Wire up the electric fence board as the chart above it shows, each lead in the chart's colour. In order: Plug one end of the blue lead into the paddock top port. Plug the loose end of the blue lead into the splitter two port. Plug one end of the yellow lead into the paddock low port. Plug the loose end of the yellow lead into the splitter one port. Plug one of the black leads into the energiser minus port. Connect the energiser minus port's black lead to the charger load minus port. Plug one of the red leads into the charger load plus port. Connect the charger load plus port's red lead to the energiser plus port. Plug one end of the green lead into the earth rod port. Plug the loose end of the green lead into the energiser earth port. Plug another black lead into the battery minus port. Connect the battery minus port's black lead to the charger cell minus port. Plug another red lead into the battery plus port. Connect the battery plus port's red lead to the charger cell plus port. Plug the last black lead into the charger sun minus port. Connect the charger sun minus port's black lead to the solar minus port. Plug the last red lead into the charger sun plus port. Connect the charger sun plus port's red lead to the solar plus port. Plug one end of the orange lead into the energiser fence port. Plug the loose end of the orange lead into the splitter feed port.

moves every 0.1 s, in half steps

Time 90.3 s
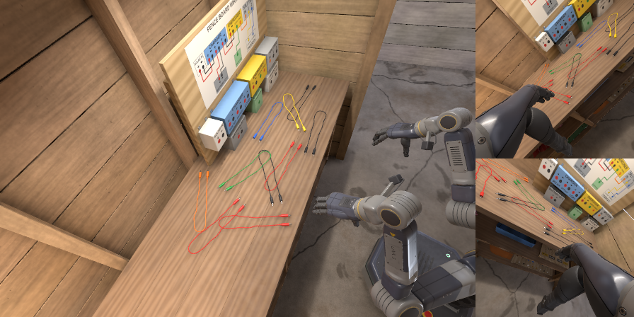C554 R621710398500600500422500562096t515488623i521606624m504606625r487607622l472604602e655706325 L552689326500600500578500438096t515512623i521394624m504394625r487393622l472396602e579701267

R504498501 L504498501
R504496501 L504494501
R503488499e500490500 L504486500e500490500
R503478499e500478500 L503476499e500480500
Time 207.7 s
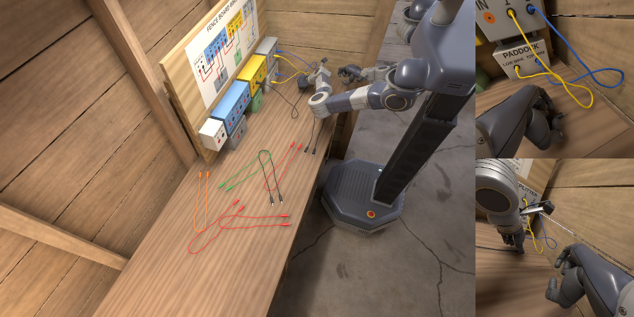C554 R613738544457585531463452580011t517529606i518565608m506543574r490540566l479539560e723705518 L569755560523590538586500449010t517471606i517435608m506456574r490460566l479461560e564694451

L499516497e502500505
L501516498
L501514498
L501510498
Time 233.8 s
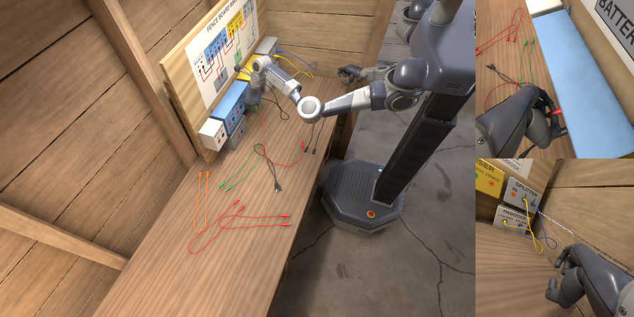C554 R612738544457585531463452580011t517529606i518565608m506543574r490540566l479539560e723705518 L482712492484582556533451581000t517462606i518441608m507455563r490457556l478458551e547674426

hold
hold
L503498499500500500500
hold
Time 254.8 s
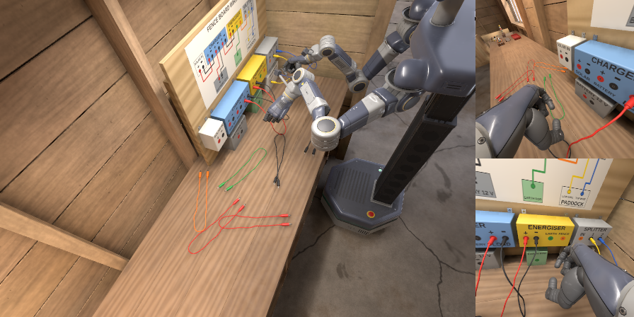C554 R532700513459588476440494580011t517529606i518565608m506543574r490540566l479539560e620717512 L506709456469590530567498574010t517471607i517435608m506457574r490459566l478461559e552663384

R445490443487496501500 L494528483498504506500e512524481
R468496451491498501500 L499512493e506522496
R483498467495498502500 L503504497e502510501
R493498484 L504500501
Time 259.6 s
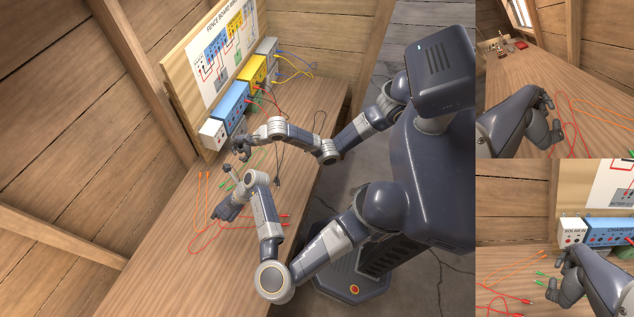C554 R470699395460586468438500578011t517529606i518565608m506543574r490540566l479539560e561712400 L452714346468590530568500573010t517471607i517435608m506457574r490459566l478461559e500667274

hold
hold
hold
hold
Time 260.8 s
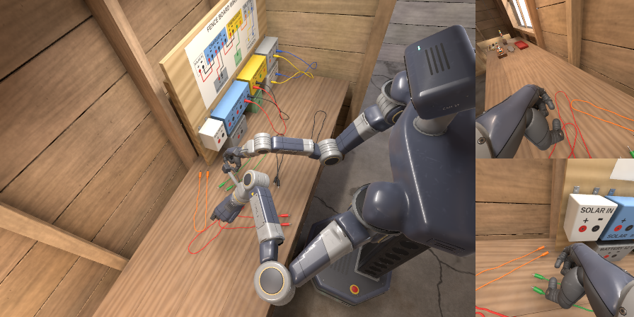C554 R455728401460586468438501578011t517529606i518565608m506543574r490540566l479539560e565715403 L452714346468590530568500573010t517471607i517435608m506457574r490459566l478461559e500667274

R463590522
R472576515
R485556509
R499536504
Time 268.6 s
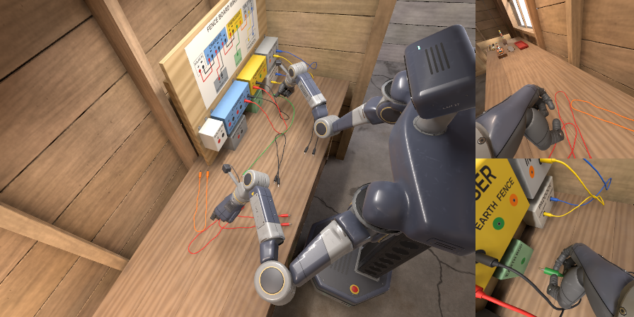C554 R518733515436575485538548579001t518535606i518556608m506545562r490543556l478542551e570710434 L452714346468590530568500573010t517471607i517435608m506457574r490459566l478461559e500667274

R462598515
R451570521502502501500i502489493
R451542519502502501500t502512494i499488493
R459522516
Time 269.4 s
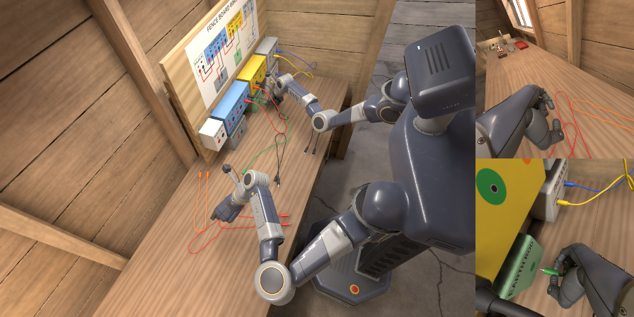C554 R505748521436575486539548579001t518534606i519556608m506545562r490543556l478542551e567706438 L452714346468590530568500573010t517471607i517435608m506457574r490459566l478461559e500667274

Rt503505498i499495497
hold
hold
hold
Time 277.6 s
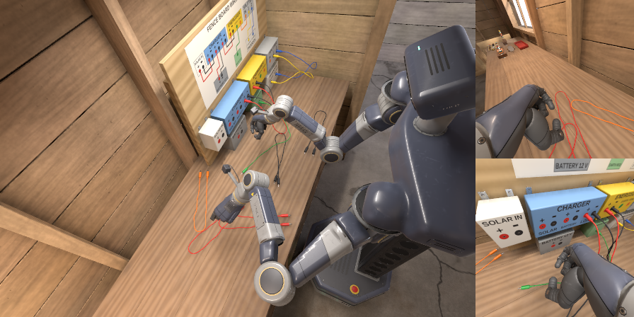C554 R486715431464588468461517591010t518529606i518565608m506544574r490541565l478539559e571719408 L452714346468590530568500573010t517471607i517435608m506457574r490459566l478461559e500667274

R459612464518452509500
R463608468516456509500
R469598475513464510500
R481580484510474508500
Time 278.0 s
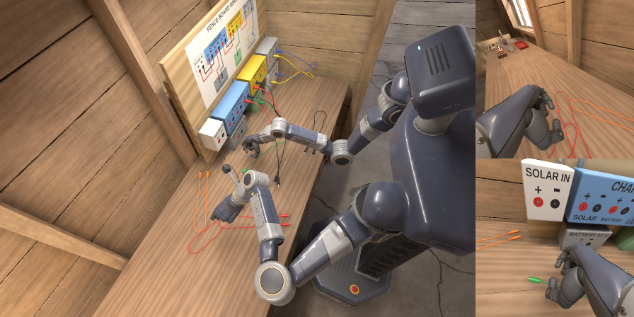C554 R477738423470590468433504574010t518529606i518565608m506544574r490541565l478539559e581725407 L452714346468590530568500573010t517471607i517435608m506457574r490459566l478461559e500667274

R491558494507486505500
R499536502
R503518503
R503504503499500502500
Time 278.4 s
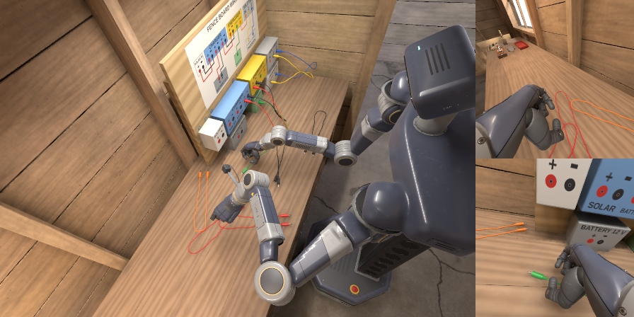C554 R476747423470590469428500570010t518529606i518565608m506544574r490541565l478539559e584726407 L452714346468590530568500573010t517471607i517435608m506457574r490459566l478461559e500667274

hold
hold
hold
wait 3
R487516488500494500500
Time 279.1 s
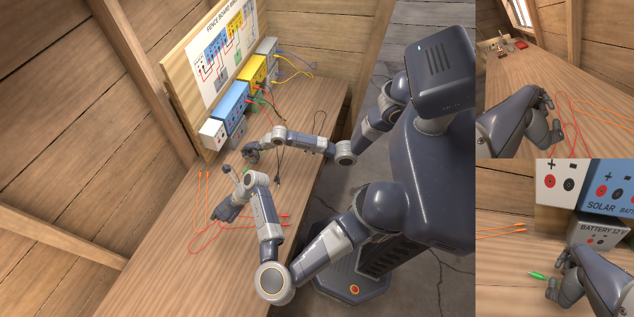C554 R476747423469590468428500570010t518529606i518565608m506544574r490541565l478539559e585727407 L452714346468590530568500573010t517471607i517435608m506457574r490459566l478461559e500667274

R475530477500488500500
R472532474500488500500
R479526478500492500500
R490522487500496500500
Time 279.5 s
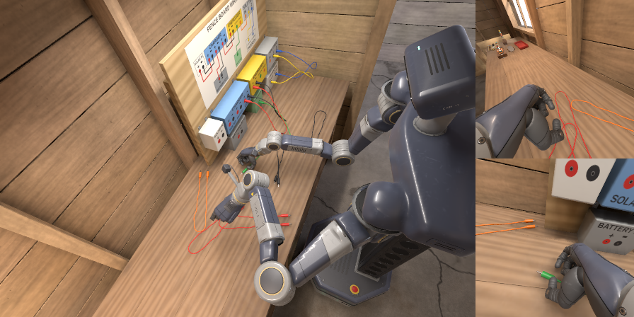C554 R470754418473590466423501564010t518529606i518565608m506544574r490541565l478539559e581725407 L451714346468590530568500573010t517471607i517435608m506457574r490459566l478461559e500667274

R500520496
R504518501
R504516501
R501512503
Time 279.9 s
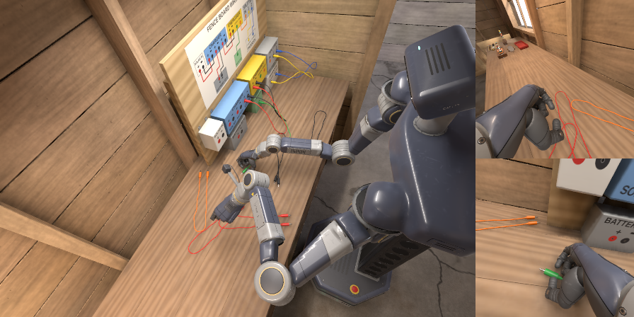C554 R470758417473590466423501563010t518529606i518565608m506544574r490541565l478539559e582725407 L452714346468590530568500573010t517471607i517435608m506457574r490459566l478461559e500667274

R502510501
hold
hold
R504500501t500504500i500496500
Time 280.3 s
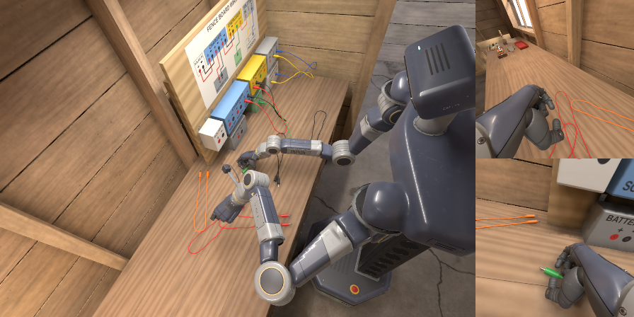C554 R470759417473590466423500563010t518529606i518565607m506544574r490541565l478539559e582725407 L452714346468590530568500573010t517471607i517435608m506457574r490459566l478461559e500667274

hold
Rt500504500i501495500
Ri501495500
hold
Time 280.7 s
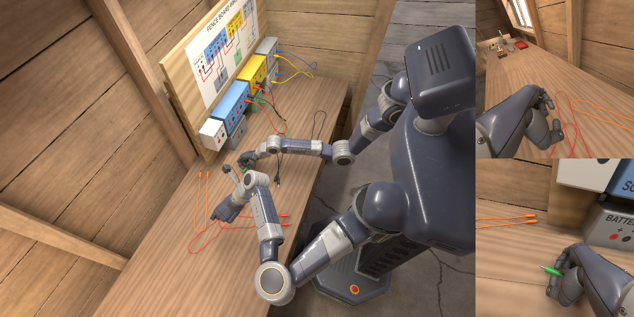C554 R470759417473590466423501563003t518533606i518560607m506544574r490541565l478539559e582725407 L452714346468590530568500573010t517471607i517435608m506457574r490459566l478461559e500667274

Rt499502500i500496500
Rt500500499i500499499
Rt501504497i501495497m500500498r500500498l501500498
Rt501509495i502491495m500500497r500500497
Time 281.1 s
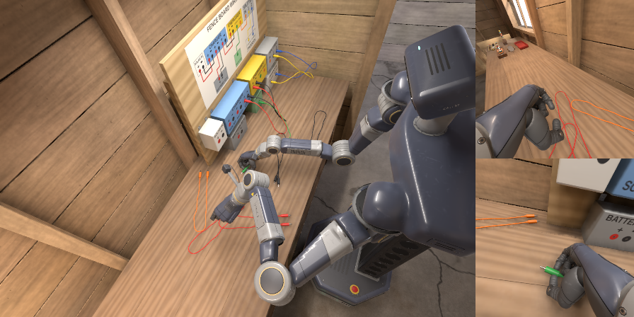C554 R470760417473590466423501563002t518534605i519558607m506544574r490541565l479539559e582725407 L452714346468590530568500573010t517471607i517435608m506457574r490459566l478461559e500667274

Rm500500497l501500497
Rt500507498i501493498m500500497r500500497
Rt500504499i500496499m500500497r500500497l501500498
Rm500500497l500500498
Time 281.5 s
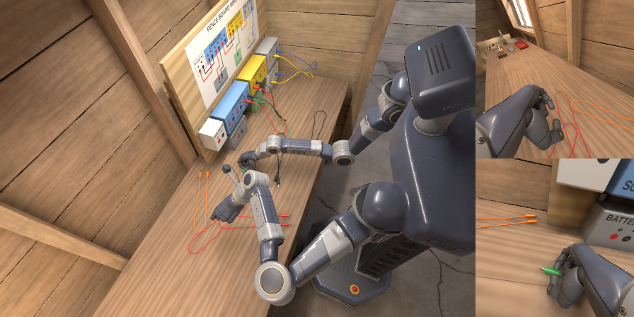C554 R470759417473590466423501563001t518535606i519557607m507544569r490541561l479539556e582725407 L452714346468590530568500573010t517471607i517435608m506457574r490459566l478461559e500667274

Rm500500497r500500497l500500498
Rm500500497l500500498
hold
Rm500500497r500501498l500501498
R502496501
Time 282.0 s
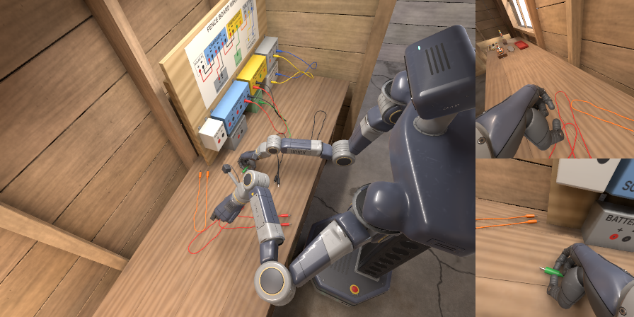C554 R470759417473590466423501563001t518534606i519557607m507544565r490541558l479540553e582725407 L452714346468590530568500573010t517471607i517435608m506457574r490459566l478461559e500667274

R503488499
R504476500m500501499r500501499l500501499
R508468497
R516454493499500502500
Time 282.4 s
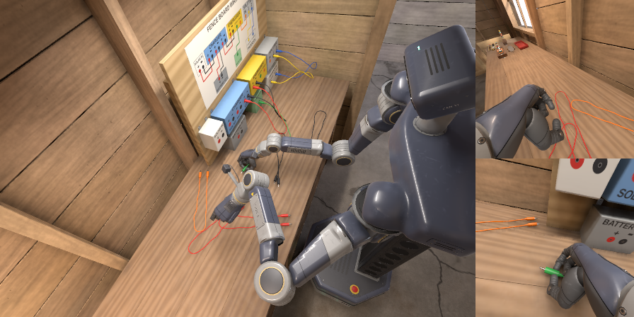C554 R470755417473590466423500563001t518534606i519557608m507544563r490542557l478541552e582725407 L452714346468590530568500573010t517471607i517435608m506457574r490459566l478461559e500667274

R523440490497498503500m500501499r499501499l500501499
R529418488493498506500
R530394489487500510500t501505498i501495497
R530378489481500514500t501506497i501493496
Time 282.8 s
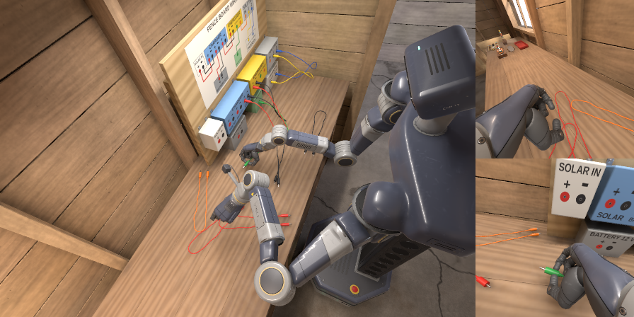C554 R476738414469587461422500563002t518534606i519557608m507545562r490543556l478542551e584726406 L452714346468590530568500573010t517471607i517435608m506457574r490459566l478461559e500667274

R529372488481500516500t501508497i501492496
R526372489484500513500t501509496i501492496
R524370488t502510495i502491495
R522382489504498495500t502510495i502490494
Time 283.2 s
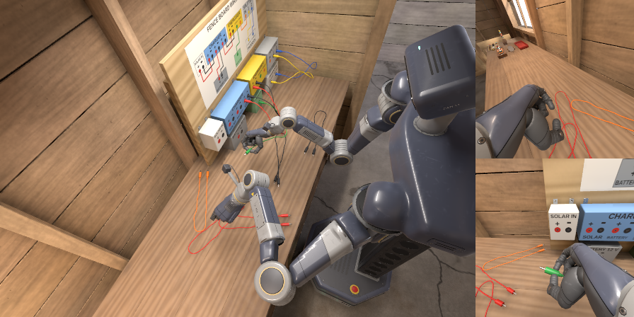C554 R481710411461579453423500564001t518535606i519557607m507545562r490543556l478542551e578724407 L452714346468590530568500573010t517471607i517435608m506457574r490459566l478461559e500667274

R516406492517498485500t502511495i502489494
R511432494523500481500
R508454497519500484500
R507474499511500489500t501510496i502491495
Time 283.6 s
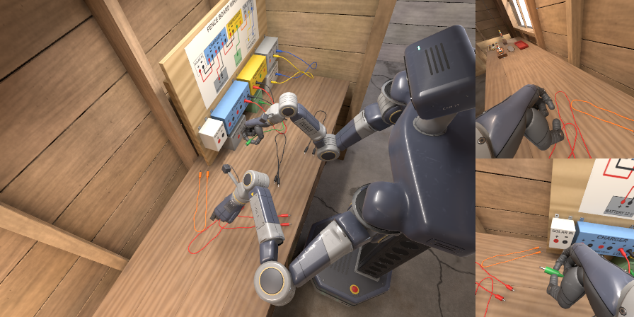C554 R483695410471589464423500563001t518535606i519557607m507545562r490543556l478542551e564714409 L451714346468590530568500573010t517471607i517435608m506457574r490459566l478461559e500667274

R504488500t501506497i501494497
Rt501505498i501495498
hold
hold
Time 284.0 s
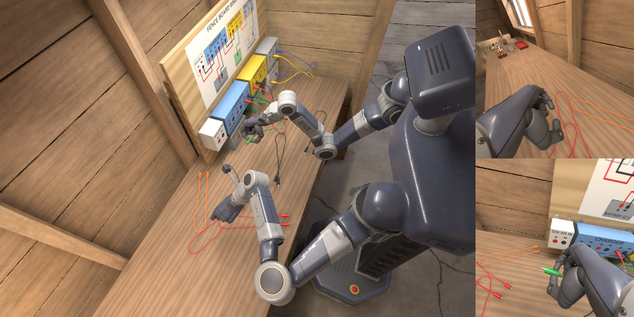C554 R484694410473590466423501563002t518534606i519557608m507545562r490543556l478542551e562712409 L452714346468590530568500573010t517471607i517435608m506457574r490459566l478461559e500667274

B500499501
B500490501
B500476501
B500464502
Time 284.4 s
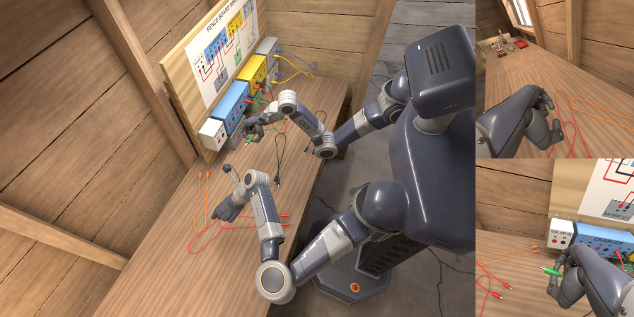C554 R485694412473590466422500563002t518534606i519557608m507545562r490543556l478542551e564713413 L453714348468590531568499573010t517471607i517435608m506457574r490459566l478461559e502667278

R511498515499500502500 B500463502
B499473501
B499489500
hold
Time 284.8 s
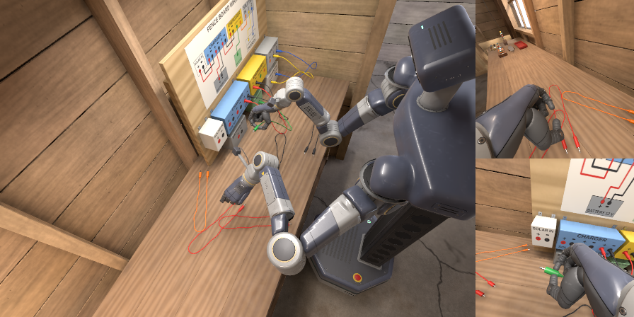C554 R492694427472589465422500563002t518534606i519557608m507545562r490543556l478542551e569713424 L460713362467590529568501573010t517471607i517435608m506457574r490459566l478461559e508667288

hold
hold
hold
hold
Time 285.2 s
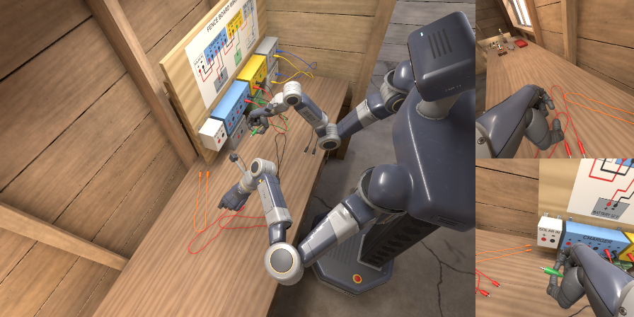C554 R490694422473590466422500562002t518534606i519557608m507545562r490543556l478542551e569713423 L458714357468590530568499574010t517471607i517435608m506457574r490459566l478461559e508667287

hold
hold
hold
hold
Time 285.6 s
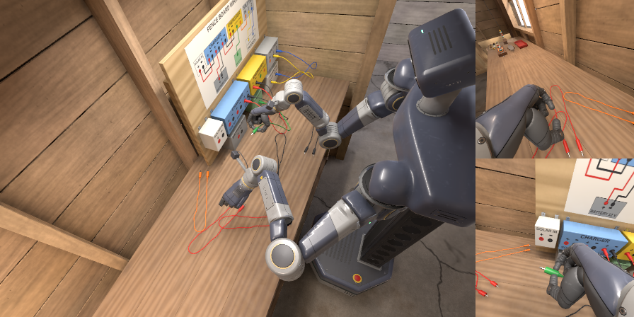C554 R491694424472590466422500563002t518534606i519557608m507545562r490543556l478542551e569713423 L459714359468590530568500573010t517471607i517435608m506457574r490459566l478461559e508667287

hold
hold
hold
R514496523498508499500
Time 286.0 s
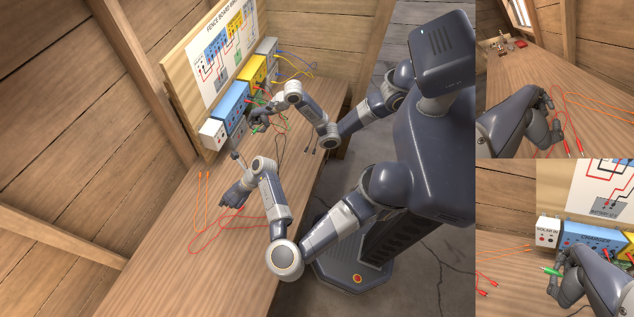C554 R491694423472590466422500563002t518534606i519557608m507545562r490543556l478542551e569713423 L459714359468590530568500573010t517471607i517435608m506457574r490459566l478461559e508667287

R527494545497518497500
R537490569495526496500
R545490585495532496500
R552490601493538495500
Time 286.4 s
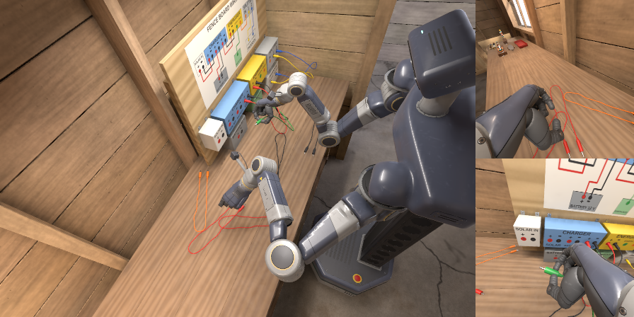C554 R497692437469589468435504576002t518534606i519557608m507545562r490543556l478542551e569713426 L459714359468590530568500573010t517471607i517435608m506457574r490459566l478461559e508667287

R553494610494542493500
R552496616491542494500i501494496
R552498616491542494500t500507497i501493495
R551500615491544494500t500505498i501494497
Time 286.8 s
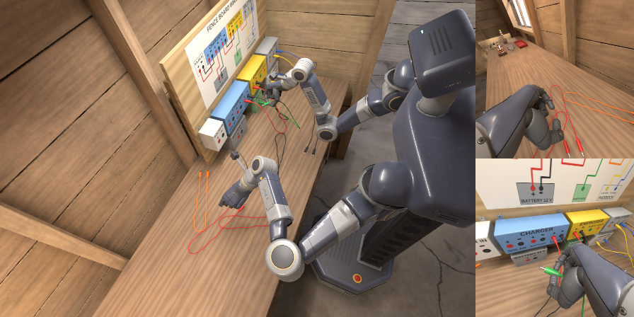C554 R508691462463589473462512592002t518534606i519557607m507545562r490543556l478542551e569711433 L459714359468590530568500573010t517471607i517435608m506457574r490459566l478461559e508667287

R551498615493544497500t501506498i501494497
R551500615492542499500
R551502615492542499500t501505498i501495497
R549508615492544499500
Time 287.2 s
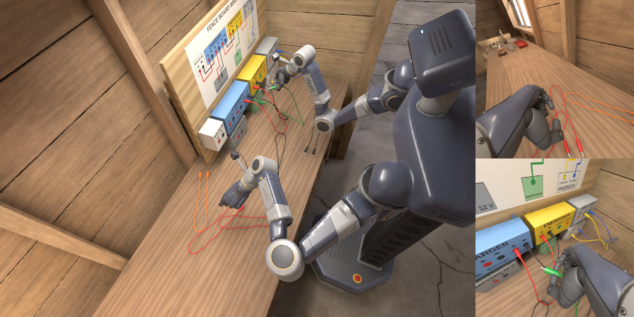C554 R518691488457588480493519598002t518534607i519557608m507545562r490543556l478542551e569708442 L459714359468590530568500573010t517471607i517435608m506457574r490459566l478461559e508667287

R547516614491546501500t501506497i501494497
R544530610491546501500t501508496i501493496
R535544607491544501500t501509496i502492496
R513556602493540501500t501510496i502491495
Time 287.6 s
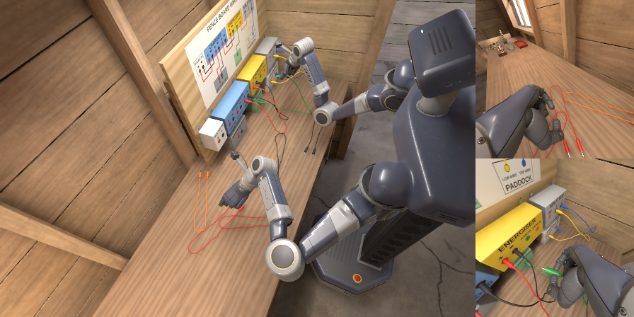C554 R526698513452587489526526593001t518534606i519557608m507545562r490543556l478542551e571705449 L459714359468590530568500573010t517471607i517435608m506457574r490459566l478461559e508667287

R486562594495534502500t501511495i502490494
R459556570497522501500t502512494i502489493
R438542546499510502500
R439526527
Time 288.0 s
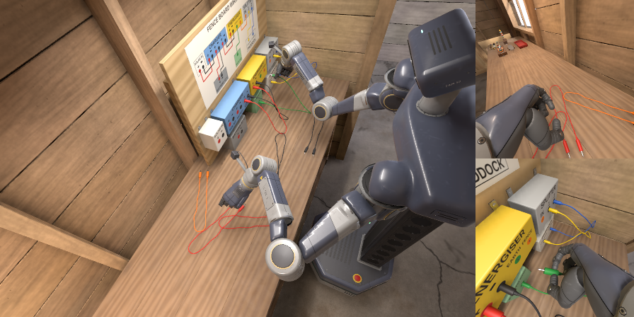C554 R518710529450586494541530586001t517535606i525556607m507545562r490543556l478542551e569700453 L459714359468590530568500573010t517471607i517435608m506457574r490459566l478461559e508667287

R452514517502502501500
R470508511
R483504506t504510495i494491495
R493500501t504508496i494492495
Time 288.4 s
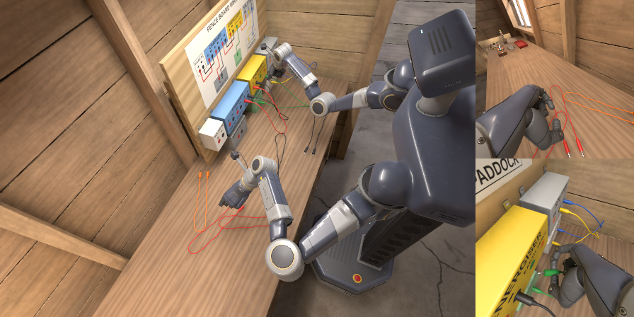C554 R511712532450586495542530586000t516536606i524556607m507545562r490543556l478542551e567696455 L459714359468590530568500573010t517471607i517435608m506457574r490459566l478461559e508667287

R498498499t504505498i495495498
Ri501495498
hold
Rt501506497
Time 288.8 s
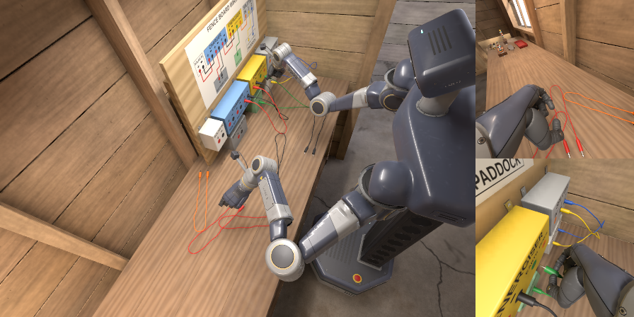C554 R510712532449586495542529586002t519534607i519557608m507545562r490543556l478542551e567696455 L459714359468590530568500573010t517471607i517435608m506457574r490459566l478461559e508667287

hold
hold
hold
hold
hold
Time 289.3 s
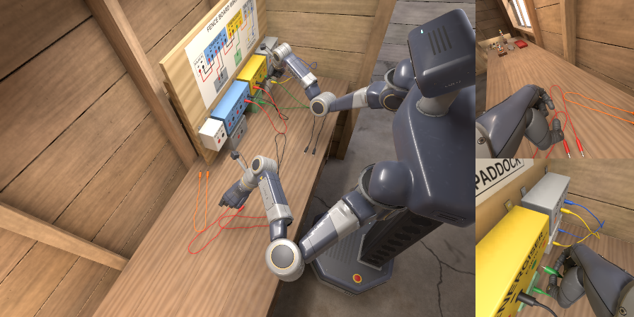C554 R510712532449586495542529586002t519534607i519557608m507545562r490543556l478542551e567696455 L459714359468590530568500573010t517471607i517435608m506457574r490459566l478461559e508667287

hold
R499496502495492491500
R496494505492484484500
R493494506494488489500i501494497
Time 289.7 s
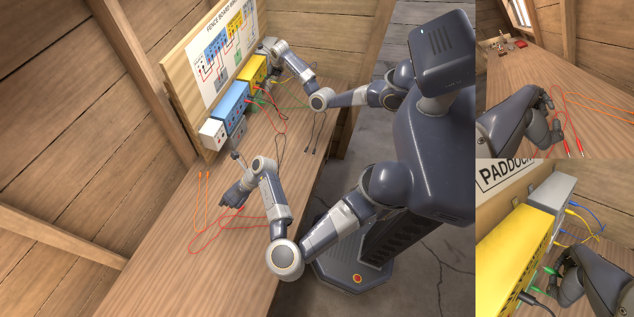C554 R510712533456589489538530588002t519534607i519557608m507545562r490543556l478542551e566692457 L459714359468590530568500573010t517471607i517435608m506457574r490459566l478461559e508667287

R491498505i501495497
R492498503
R494498504
R496498505
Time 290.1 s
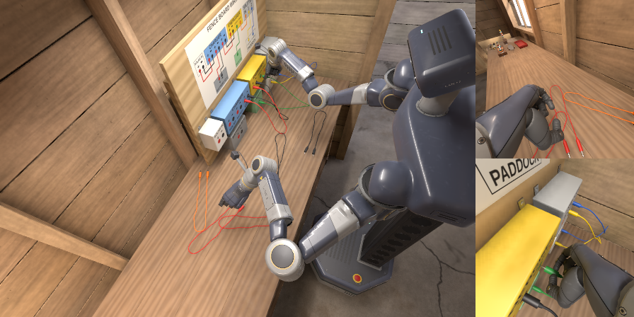C554 R507712534457589488537530588002t519534607i519557608m507545562r490543556l478542551e565689459 L459714359468590530568500573010t517471607i517435608m506457574r490459566l478461559e508667287

R497498503
R497498501
Rt501506497i501494497
Rt501507497i501493496
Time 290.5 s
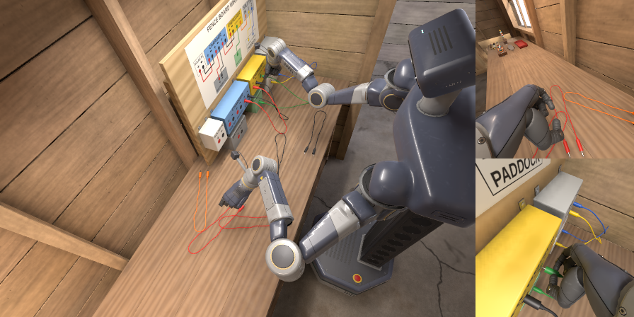C554 R507712534457589488538530588002t519534606i519557608m507545562r490543556l478542551e565688459 L459714359468590530568500573010t517471607i517435608m506457574r490459566l478461559e508667287

R500498500t501508496i501492495
Rt502510496i502491495
Rt502511495i502490495
Rt502514492i503487492m500500501
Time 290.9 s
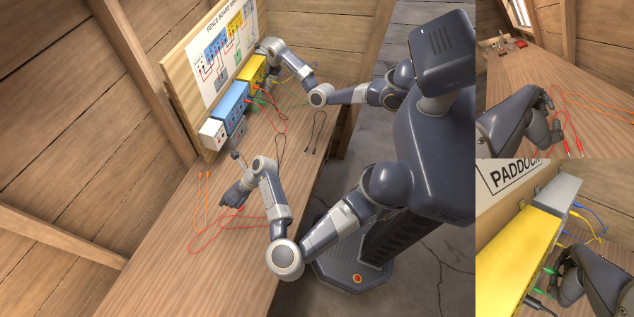C554 R507712535457589488538530588001t518535606i519557608m507545562r490543556l478542551e565688459 L459714359468590530568500573010t517471607i517435608m506457574r490459566l478461559e508667287

R494498500t503522485i504479484m500499502r500500501l501499501
R488496502t505528479i507474478m500499501
R484494502t505528479
R482494501t505528479i507473477r500501499l500501500
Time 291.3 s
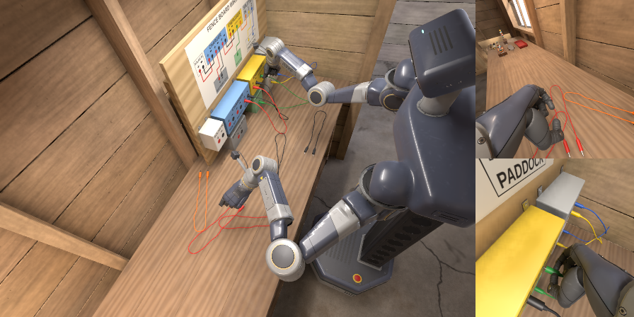C554 R505712535457590488538530587000t518536606i518557608m507544564r490542557l478541552e565686460 L459714359468590530568500573010t517471607i517435608m506457574r490459566l478461559e508667287

R480492501l500501499
R478492502m500501499
R478492502
R482492501
